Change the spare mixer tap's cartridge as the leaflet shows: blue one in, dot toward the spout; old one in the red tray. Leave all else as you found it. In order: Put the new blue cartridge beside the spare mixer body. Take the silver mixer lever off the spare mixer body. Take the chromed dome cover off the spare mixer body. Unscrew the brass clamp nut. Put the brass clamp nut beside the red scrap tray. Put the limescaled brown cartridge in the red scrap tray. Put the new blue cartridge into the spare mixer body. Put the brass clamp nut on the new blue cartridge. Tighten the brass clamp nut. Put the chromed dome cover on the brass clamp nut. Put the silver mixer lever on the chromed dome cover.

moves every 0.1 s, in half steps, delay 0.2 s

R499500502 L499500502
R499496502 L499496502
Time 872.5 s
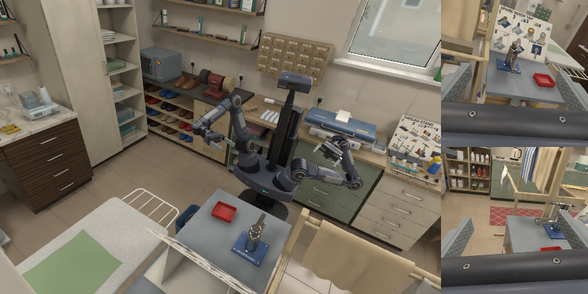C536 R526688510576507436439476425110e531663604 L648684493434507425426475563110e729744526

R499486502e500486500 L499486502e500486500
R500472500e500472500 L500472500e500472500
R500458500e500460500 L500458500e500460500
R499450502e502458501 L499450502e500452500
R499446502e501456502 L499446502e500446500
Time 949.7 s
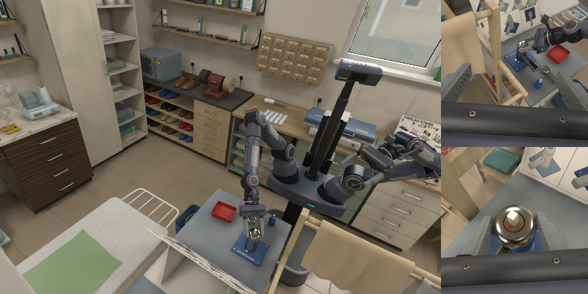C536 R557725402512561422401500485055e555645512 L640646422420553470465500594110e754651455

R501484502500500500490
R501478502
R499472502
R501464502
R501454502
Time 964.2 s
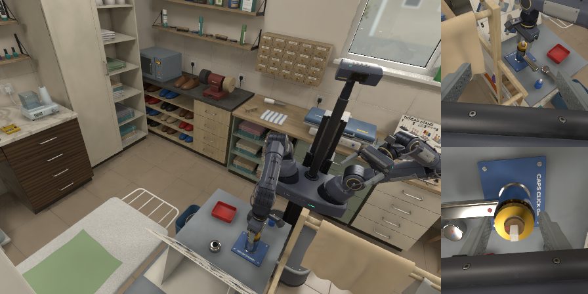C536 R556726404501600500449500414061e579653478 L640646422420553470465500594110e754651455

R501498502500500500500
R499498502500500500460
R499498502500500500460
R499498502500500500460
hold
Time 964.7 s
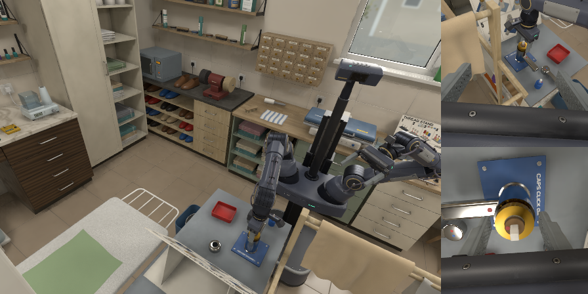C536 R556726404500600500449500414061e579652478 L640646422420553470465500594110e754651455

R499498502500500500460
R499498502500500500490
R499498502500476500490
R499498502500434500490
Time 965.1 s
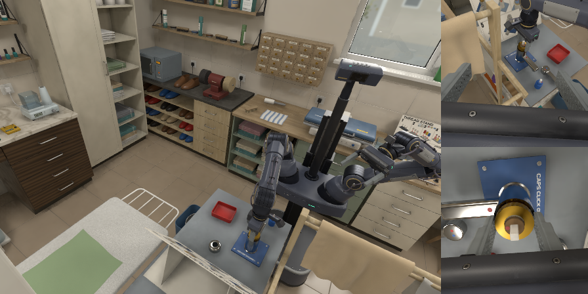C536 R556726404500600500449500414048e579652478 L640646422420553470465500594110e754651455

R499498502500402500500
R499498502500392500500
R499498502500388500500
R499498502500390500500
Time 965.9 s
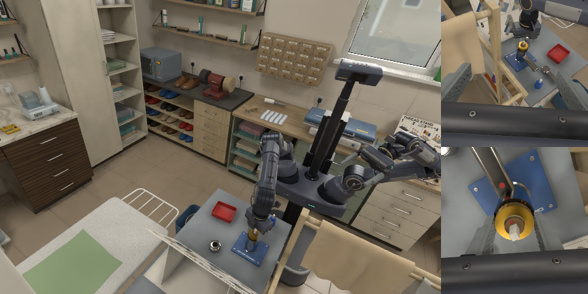C536 R556726404500600500561500420048e574654480 L640646422420553470465500594110e754651455

R499498504500388500500
R499498504500388500500e478514504
R499498502500390500500
R499498502500390500500
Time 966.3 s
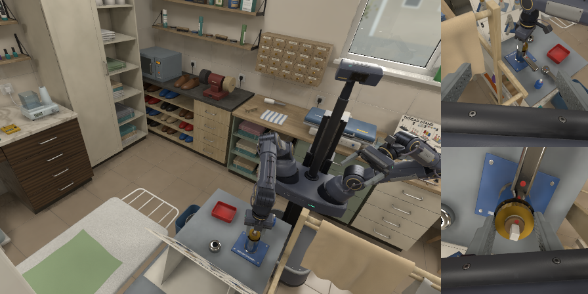C536 R556726404500600500600500497048e570655481 L640646422420553470465500594110e754651455

R499498502500390500500
R499498502500388500500
R499498504500390500500
R499498504500392500500
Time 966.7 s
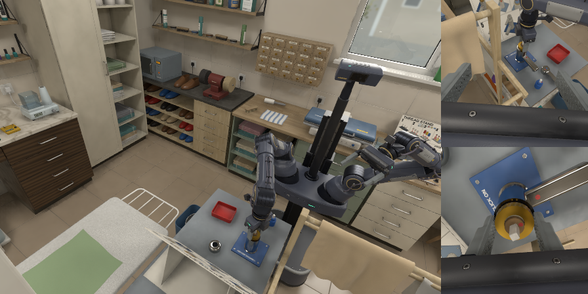C536 R556726404500600500572500569048e567657481 L640646422420553470465500594110e754651455

R499498504500388500500
R499498502500390500500
R499498502500390500500
R499498502500388500500
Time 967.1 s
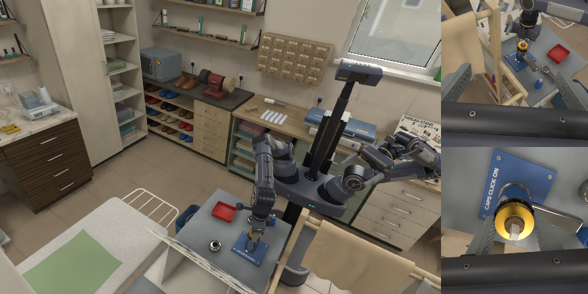C536 R556726404500600500503500600048e564659482 L640646422420553470465500594110e754651455

R499498502500388500500
R499498502500390500500e485516502
R499498502500414500500
R499498502500456500500
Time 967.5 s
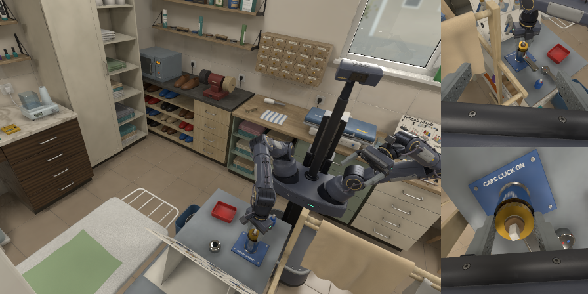C536 R556726404500600500430500572048e562661482 L640646422420553470465500594110e754651455

hold
hold
R499498502500500500513
hold
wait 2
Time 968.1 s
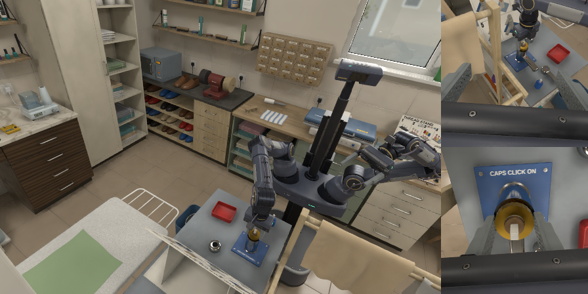C536 R556726404500600500412500548048e560663482 L640646422420553470465500594110e754651455

hold
hold
R501500502500508500500
R501500502500544500500
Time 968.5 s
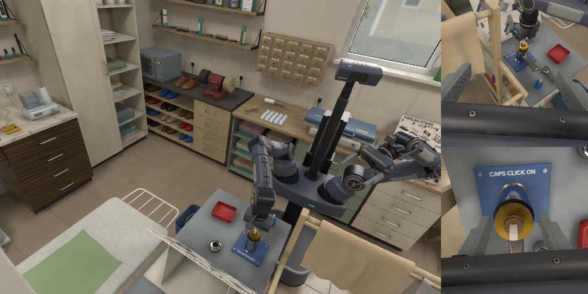C536 R556725404500600500413500548061e560663482 L640646422420553470465500594110e754651455

R501498502500584500500
R501498502500604500500
R499498502498610499500
R499498504500610500500
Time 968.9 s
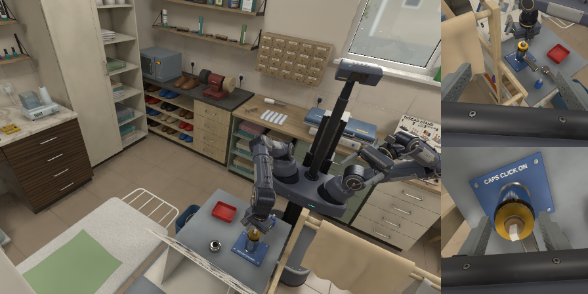C536 R556726404500600500438500578061e561662482 L640646422420553470465500594110e754651455

R499498504500610500500
R499498502500610500500
R499498502500614500500e509494497
R501498502500612500500
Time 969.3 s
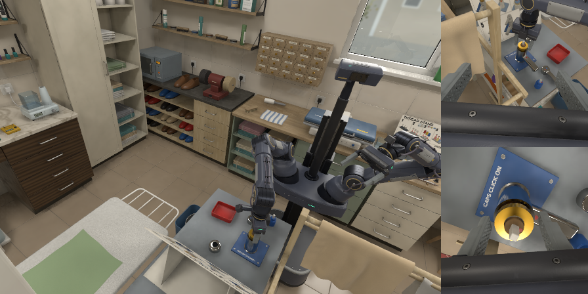C536 R556726404500600500511500599061e564659482 L640646422420553470465500594110e754651455

R501500502500610500500
R501498502500612500500
R499498502500610500500
R499498502500610500500
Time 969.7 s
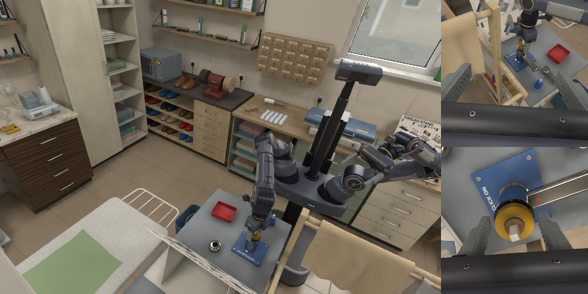C536 R556726404500600500573500569061e566657482 L640646422420553470465500594110e754651455

R499498502500608500500
R499498502500612500500
R499498502500612500500
R501498502500610500500
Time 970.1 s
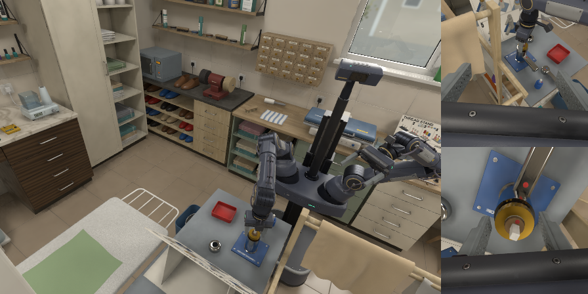C536 R556726404500600500599500487061e570655481 L640646422420553470465500594110e754651455

R501498504500610500500
R499498504500610500500e509498497
R499498502500612500500
R499500502498612499500
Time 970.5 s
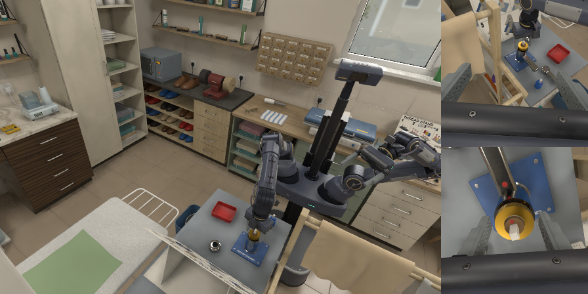C536 R556726404500600500561500421061e573654480 L640646422420553470465500594110e754651455

R501500502498612499500
R499498504500612500500
R501498502500604500500
R499498502500566500500
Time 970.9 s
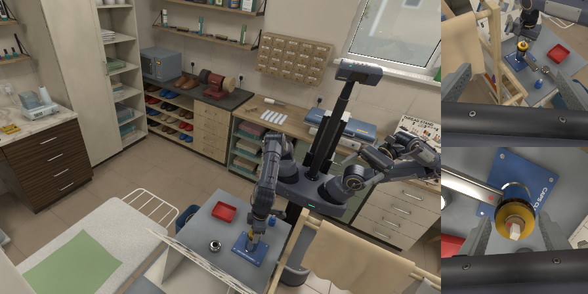C536 R556726404500600500486500401061e576653479 L640646422420553470465500594110e754651455

hold
R499498502500504500500
hold
hold
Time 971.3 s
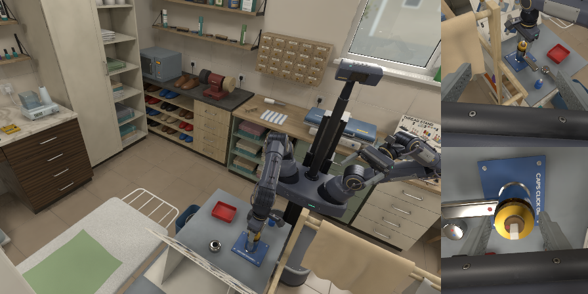C536 R556725404500600500449500414061e579652478 L640646422420553470465500594110e754651455

R499500502500500500460
R499500504500500500460
R499498504500500500460
R499498502498500499460
R499498502498500499490
R499498502500500500490
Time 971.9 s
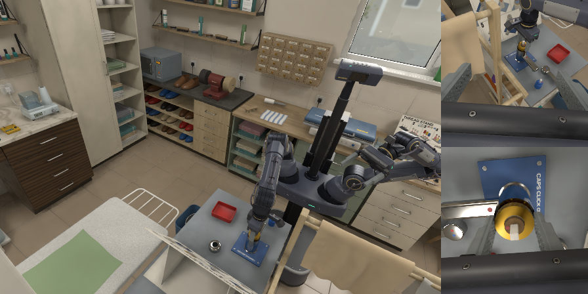C536 R556726404500600500449500414049e579652478 L640646422420553470465500594110e754651455

R499498502500492500490
R499498502500456500500
R499498502500416500500
R499498502500394500500
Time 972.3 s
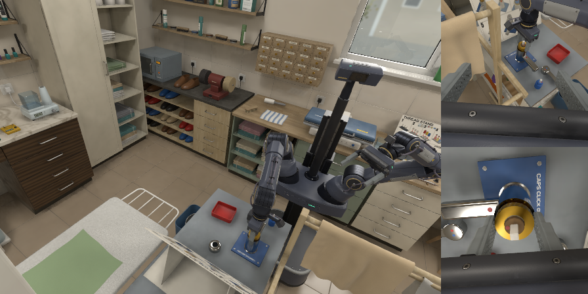C536 R556726404500600500451500413048e579652478 L640646422420553470465500594110e754651455

R499498502500390500500
R499498502498388499500
R499498502498388499500
R499498502500390500500
